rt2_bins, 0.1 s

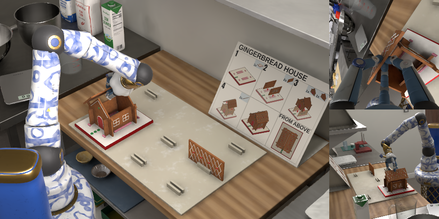R 479 -134 165, 56 53 -64, -44 -46 -77, 3, tips 0 -12 146, 6 5 145, -7 5 144. Base. Camera -1065 -438 1256, 79 6 -61, 6 -100 -2

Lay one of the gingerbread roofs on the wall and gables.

0 128 127 126 128 128 128 255 128 128 128 128 128 128 128 128 128 128 128 128
